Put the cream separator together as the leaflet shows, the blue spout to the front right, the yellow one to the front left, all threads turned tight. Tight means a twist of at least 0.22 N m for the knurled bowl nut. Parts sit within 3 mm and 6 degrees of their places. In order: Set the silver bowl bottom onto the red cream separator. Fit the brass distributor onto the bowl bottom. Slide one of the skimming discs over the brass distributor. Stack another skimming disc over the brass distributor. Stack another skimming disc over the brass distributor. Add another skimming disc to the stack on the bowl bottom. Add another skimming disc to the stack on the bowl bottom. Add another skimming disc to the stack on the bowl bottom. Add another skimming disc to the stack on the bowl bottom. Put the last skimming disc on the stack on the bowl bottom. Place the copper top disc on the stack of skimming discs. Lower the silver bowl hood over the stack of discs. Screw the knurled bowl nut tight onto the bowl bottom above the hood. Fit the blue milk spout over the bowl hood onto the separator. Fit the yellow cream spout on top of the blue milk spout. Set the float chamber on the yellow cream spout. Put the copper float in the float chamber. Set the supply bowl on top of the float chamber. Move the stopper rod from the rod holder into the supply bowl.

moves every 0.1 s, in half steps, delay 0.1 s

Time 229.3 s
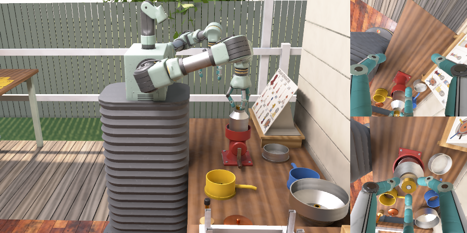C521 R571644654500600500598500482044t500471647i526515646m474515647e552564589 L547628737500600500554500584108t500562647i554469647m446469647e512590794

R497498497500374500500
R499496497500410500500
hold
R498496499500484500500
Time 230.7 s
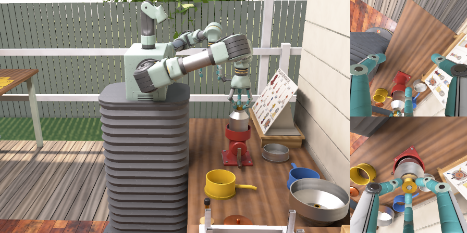C521 R571644654500600500591500541031t500478647i522513647m480511647e552563589 L547628737500600500554500584108t500562647i554469647m446469647e512590794

Rt500501500i498499499m501499499
Rt500505498i491495496m508495496
Rt500511495i484491492m515492492
Ri485491493
R496498498500508500500
R497496497500542500500
R497496497500582500500
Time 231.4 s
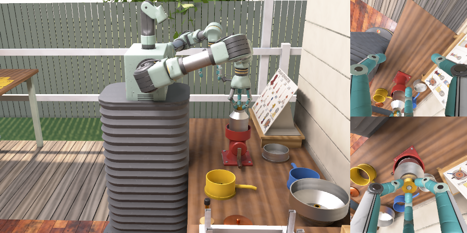C521 R571644654500600500594500535028t500479646i521511647m482511646e552563589 L547628737500600500554500584108t500562647i554469647m446469647e512590794

R499498497500612500500
R498498499500624500500
R498498499501628498500
R499498497501628498500i485494494m512492494
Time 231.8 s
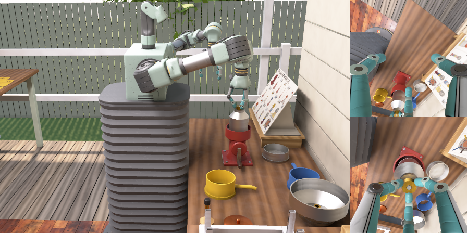C521 R571644654500600500595500468028t500479646i521511647m482511646e552565589 L547628737500600500554500584108t500562647i554469647m446469647e512590794

R499498497501628498500
R499498497500630500500
R499498497500630500500t500512495i483493492m514491493
R497498497500630500500t500513494i481492491m516490491
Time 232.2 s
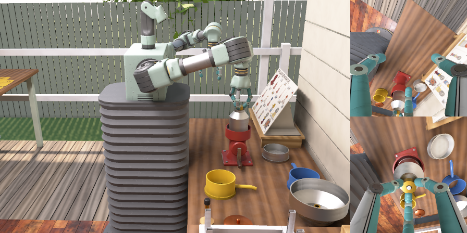C521 R571644654500600500547500412027t500479646i520511647m482510646e553566588 L547628737500600500554500584108t500562647i554469647m446469647e512590794

R497498497501628498500t500515493i480491490m518489490
R497498497501628498500
R497498497500628500500
R497498497500628500500t500512495i483492492m516491492
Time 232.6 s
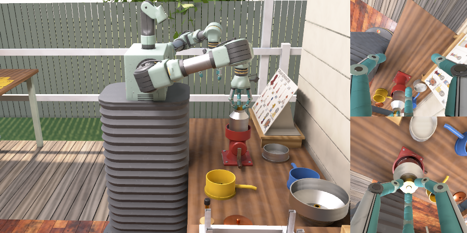C521 R571644654500600500474500403027t500479646i520511646m482510646e553568587 L547628737500600500554500584108t500562647i554469647m446469647e512590794

R497498497500628500500t500510496i486494494m513493494
R497498497500628500500
R497498497500630500500
R497498497500622500500t500511495i485493493m514492493
